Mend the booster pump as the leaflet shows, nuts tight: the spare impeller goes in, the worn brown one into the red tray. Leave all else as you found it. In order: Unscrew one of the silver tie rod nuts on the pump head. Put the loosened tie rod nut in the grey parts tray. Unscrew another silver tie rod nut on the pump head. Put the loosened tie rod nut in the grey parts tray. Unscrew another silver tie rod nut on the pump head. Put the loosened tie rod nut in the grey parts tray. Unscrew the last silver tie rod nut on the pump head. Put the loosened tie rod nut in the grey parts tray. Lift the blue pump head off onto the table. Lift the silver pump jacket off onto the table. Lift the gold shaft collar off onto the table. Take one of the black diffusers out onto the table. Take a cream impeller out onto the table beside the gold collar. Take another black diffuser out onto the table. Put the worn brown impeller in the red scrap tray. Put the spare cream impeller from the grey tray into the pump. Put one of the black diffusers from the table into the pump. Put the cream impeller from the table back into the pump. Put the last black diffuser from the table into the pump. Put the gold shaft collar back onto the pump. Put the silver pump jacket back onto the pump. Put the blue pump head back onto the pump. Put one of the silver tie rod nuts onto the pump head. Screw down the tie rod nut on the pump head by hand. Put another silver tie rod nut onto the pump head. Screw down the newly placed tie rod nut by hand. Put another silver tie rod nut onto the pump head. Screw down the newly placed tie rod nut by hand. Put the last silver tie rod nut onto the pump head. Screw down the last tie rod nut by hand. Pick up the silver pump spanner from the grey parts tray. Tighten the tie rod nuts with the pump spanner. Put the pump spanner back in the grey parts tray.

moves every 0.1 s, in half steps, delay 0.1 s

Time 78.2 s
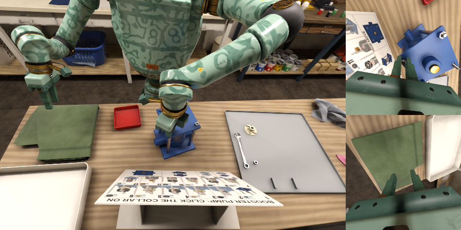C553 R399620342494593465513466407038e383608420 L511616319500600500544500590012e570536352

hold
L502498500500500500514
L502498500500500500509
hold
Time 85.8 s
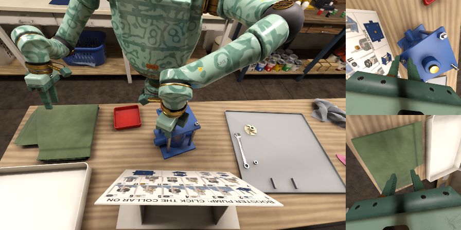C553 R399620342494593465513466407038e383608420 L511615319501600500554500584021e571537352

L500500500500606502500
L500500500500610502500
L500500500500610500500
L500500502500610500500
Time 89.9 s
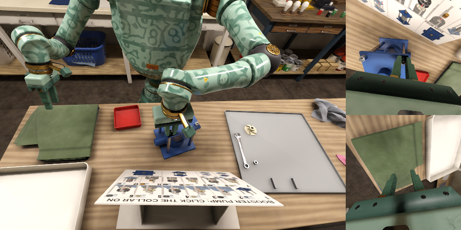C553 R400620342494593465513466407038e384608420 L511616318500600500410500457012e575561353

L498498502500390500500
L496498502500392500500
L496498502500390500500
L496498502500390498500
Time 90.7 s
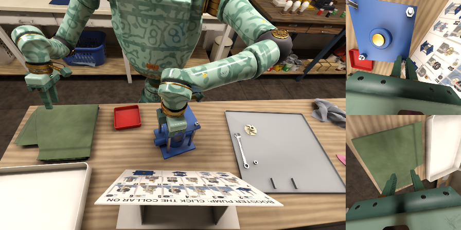C553 R400620342494593465513466407038e384608420 L511615319500600500547500412012e574550352

L496498500498390500500
L498498498498390500500
L498498498500390500500
L498498498500390500500
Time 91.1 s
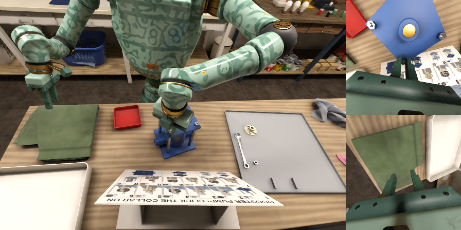C553 R400620343494593465513466407038e383608420 L511615319500600500596500472012e573545352

L498498498498390498500
L500498498498390498500
L500498498498390498500
L500498498500390498500
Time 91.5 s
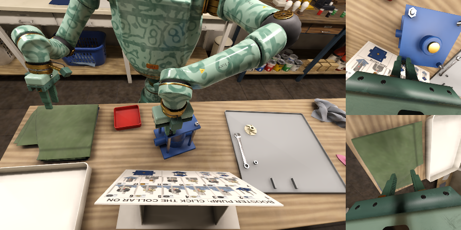C553 R399620342494593465513466407038e383608420 L511615319500600500586500550012e572539352

L502498500500398498500
L502498500500434498500
L502498500
hold
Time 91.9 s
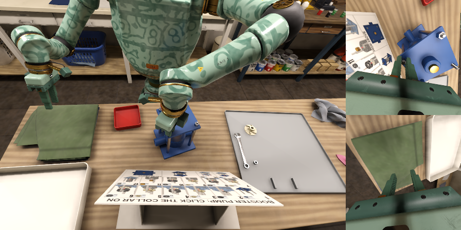C553 R399620342494593465513466407038e383608420 L511615319500600500544500590012e570536352

hold
L502498500500500498514
L502498500500500498509
hold
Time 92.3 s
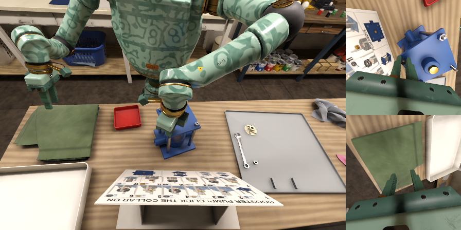C553 R399620342494593465513466407038e383608420 L511615319500600500543500590026e570536352

hold
L500500502500524500500
L500500502500568502500
L500500500500600502500
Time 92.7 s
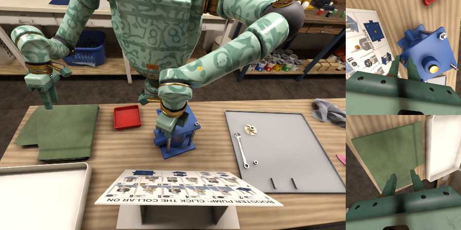C553 R399620342494593465513466407038e383608420 L511615319500600500554500584021e571537352

L500500500500610500500
L500500500500610500500
L500498502500608500500
L500500502500610500500
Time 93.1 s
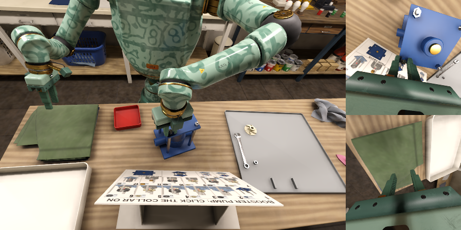C553 R399620342494593465513466407038e383608420 L511615319500600500598500520021e573543352

L500500502500610500500
L500500500502610500500
L500500500502610500500
L500500500500610502500
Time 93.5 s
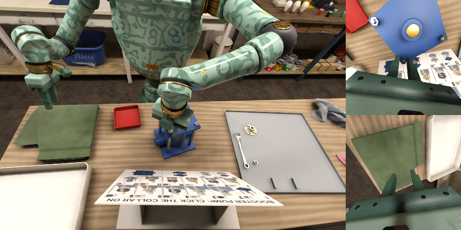C553 R399620342494593465513466407038e383608420 L511615319501600500582500443021e574549352

L500500502500610502500
L500500502500610500500
L500500500500610500500
L500500500500610500500
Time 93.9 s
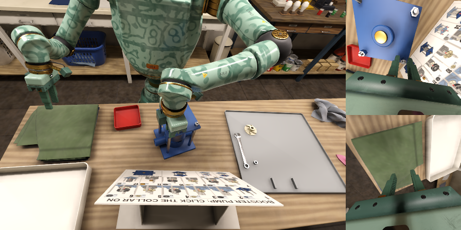C553 R400620342494593465513466407038e383608420 L511615319500600500516500401021e575554353

L500498500500610500500
L500498500500610500500
L500500502500610500500
L500500502500610502500
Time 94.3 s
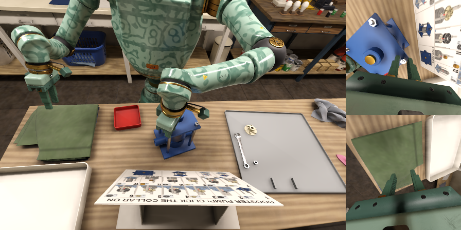C553 R399620342494593465513466407038e383608420 L511615319500600500440500420021e575559353

L500500500500610502500
L500500500500610500500
L498500502500610500500
L500500500500608500500
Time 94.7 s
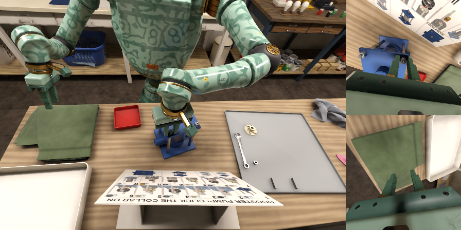C553 R400620342494593465513466407038e383608420 L511615319500600500401500488021e574564354

L500500500500610500500
L500498500500610502500
L500498502500610502500
L500500502500586500500
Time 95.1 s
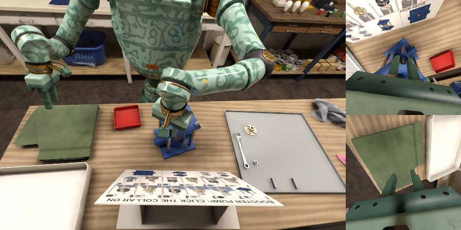C553 R399620342494593465513466407038e383608420 L511615319500600500422500563021e573569355

L500500500500544500500
L500500500
hold
L500498502500498500479
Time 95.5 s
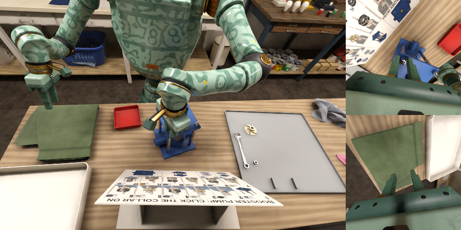C553 R399620342494593465513466407038e383608420 L511615319500600500444500583021e573571355

hold
hold
hold
L500500500500476500500
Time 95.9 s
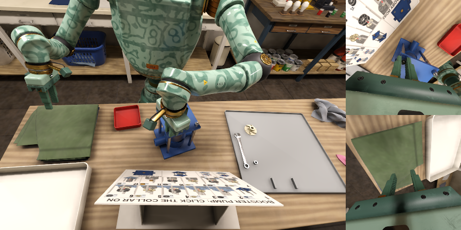C553 R399620342494593465513466407038e383608420 L511615319500600500444500583012e573570355

L500500500500434500500
L500498502500402498500
L500498502500392498500
L500498502500390498500
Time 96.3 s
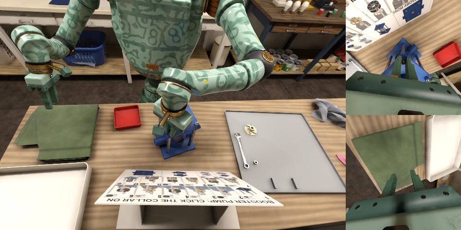C553 R400620342494593465513466407038e384608420 L511615319500600500411500545012e574566354

L500498502500390498500e502482496
L500498502500390498500
L498498502500392498500
L498498502500390498500
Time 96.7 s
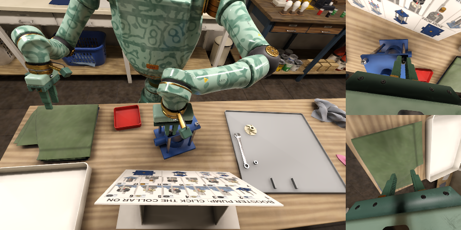C553 R400620342494593465513466407038e383608420 L511615319500600500406500466012e574562353

L498498502500392498500
L498498502500390498500
L498498502500390498500
L498498502500390498500
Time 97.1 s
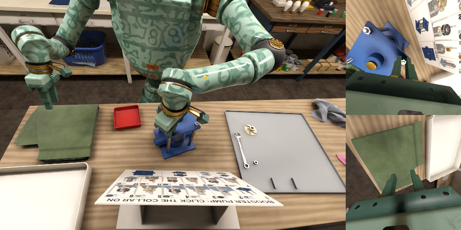C553 R400620342494593465513466407038e383608420 L511615319500600500458500409012e575557353

L498498502500390498500
L498498500500392500500
L498498500500390500500
L498498500500390498500
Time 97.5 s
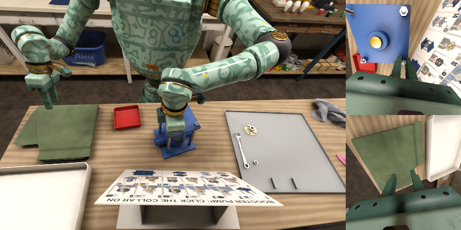C553 R400620342494593465513466407038e383608420 L511615319500600500536500407012e575551352

L498498500500392498500
L498498500498392500500
L498498500498390500500
L498498500498390500500
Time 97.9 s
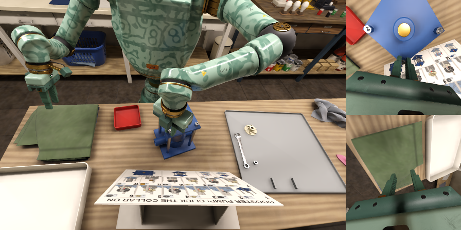C553 R400620342494593465513466407038e383608420 L511615319500600500592500461012e574546352

L498498500500390500500
L498498500500390498500
L498498500500392498500
L500498500498392498500
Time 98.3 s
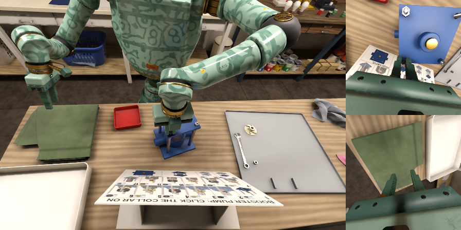C553 R400620342494593465513466407038e383608420 L511615319500600500592500539012e572540352

L500498500498390498500
L500496500500414500500
L500492500500458500500
L500492500
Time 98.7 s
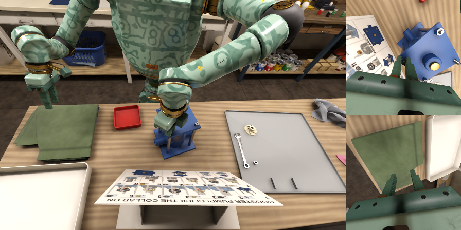C553 R399620342494593465513466407038e383608420 L511615319500600500547500588012e570536352

L500494502500500500500
hold
hold
hold
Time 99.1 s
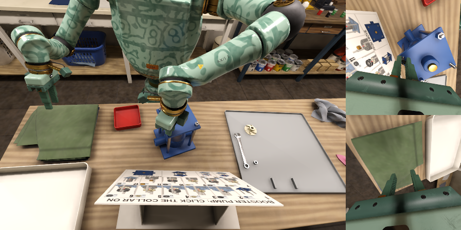C553 R399620342494593465513466407038e383608420 L511614319500600500546500589012e570535352

hold
L506470503500504500500
L517444510500514500500
L547448529500538500500
L575474546500564500500
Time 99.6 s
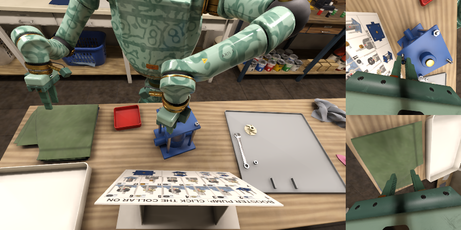C553 R399620342494593465513466407038e383608420 L513607320500600500552500585012e576531355

L592494554502576500500
L594504554502578500500
L592514554502578500500
L590524554502578498500
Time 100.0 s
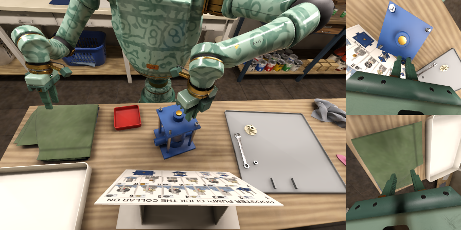C553 R400620342494593465513466407038e383608420 L532606331499600499589501546012e597536366

L586536553502574498500
L582548551502570500500
L582558549502568500500
L579560546500564500500
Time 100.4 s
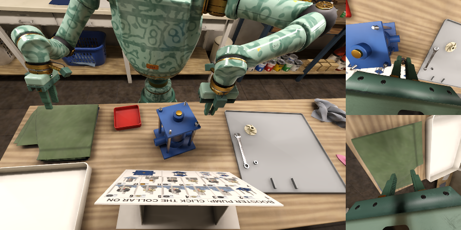C553 R399620342494593465513466407038e383608420 L550614342500600500600500494012e612545380

L575562546500564500500
L573562546500564498500
L575562546500564498500
L575560544500562500500
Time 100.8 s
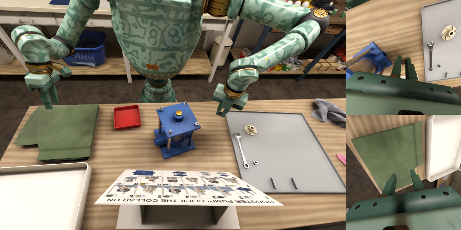C553 R400620342494593465513466407038e383608420 L566628351500600500586500450012e622552395

L575560544500562500500
L575562546500564500500
L575562546500566500500
L575562544500564500500
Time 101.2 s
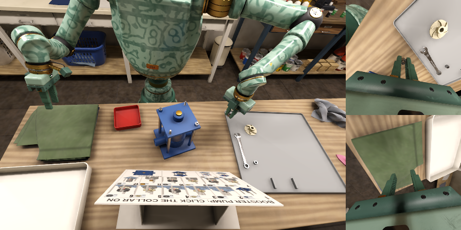C553 R400620342494593465513466407038e383608420 L582641360500600500555500417012e626553409

L571562541500560500500
L562562537500554500500
L543556527498536500500
L522546516498518500500
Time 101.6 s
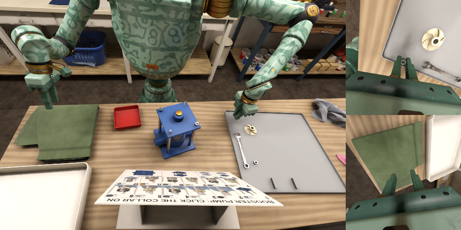C553 R400620342494593465513466407038e383608420 L596654368500600500517500401012e627553414

L507526505500508500500
L502510502500502500514
L500504500500500500512
L500506500
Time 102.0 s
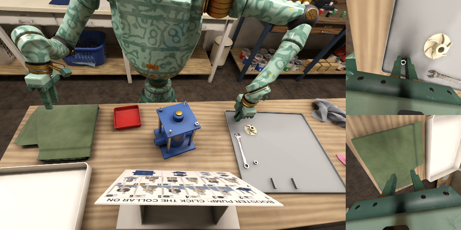C553 R400620342494593465513466407038e383608420 L598660369500600500512500401025e627554413

hold
hold
hold
hold
L487470495500514500500
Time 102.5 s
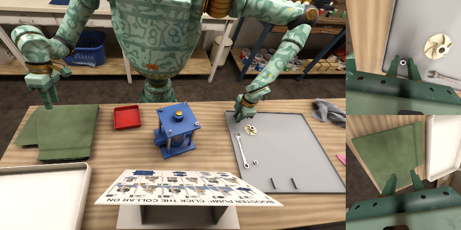C553 R399620342494593465513466407038e383608420 L598660369500600500512500401024e627554413

L469436489500530500500
L444420484500554500500
L423424480502576500500
L411430476502588500500
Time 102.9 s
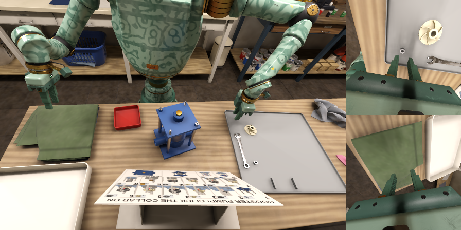C553 R400620343494593465513466407038e383608420 L590647367500600499483499401024e627553414

L408432472502592500500
L409432474500592500500
L409430474500592502500e478492426
L409430474502590502500
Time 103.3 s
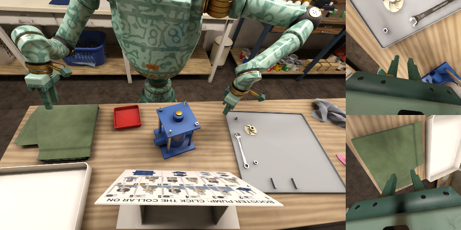C553 R400620342494593465513466407038e383608420 L571633362501600499426500432024e624553401

L409430474502590500500
L409432476502592500500
L409432474500592502500
L409436474500592502500
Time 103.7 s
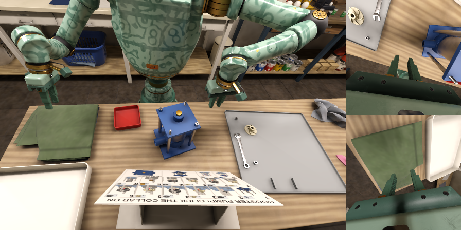C553 R400620342494593465513466407038e383608420 L552618356501600500400501493024e615549383

L407442474500592502500
L404454472500594502500e423476420
L404468472500596502500
L404482472500598502500
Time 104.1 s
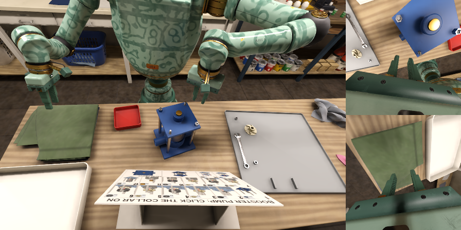C553 R400620342494593465513466407038e383609420 L532607351501600500419501558024e599545366

L405490474500596502500
L405496474500596502500
L409502474500592502500
L421510478500580502500
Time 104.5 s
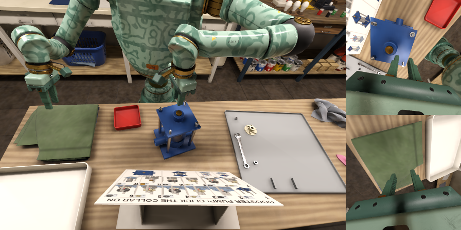C553 R399620342494593465513466407038e383608420 L512605345501600500476500597024e580548354

L442512484500560502500
L469510491498534502500
L490504497
hold
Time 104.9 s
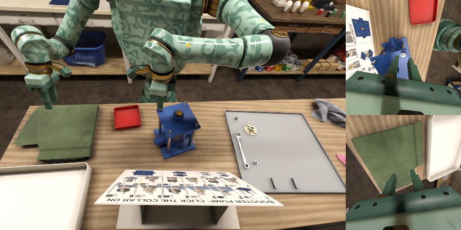C553 R399620342494593465513466407038e383608420 L501607342500600500513500599024e572552352

L502500500
hold
hold
hold
L500514502
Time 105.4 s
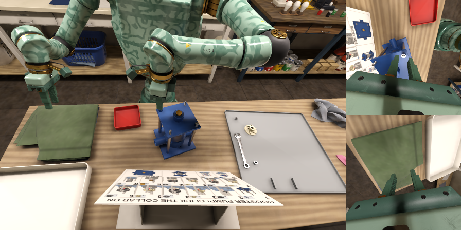C553 R399620342494593465513466407038e383608420 L501607342500600500513500599024e573552352

L500530502
L500534500
L500526500
L500522502
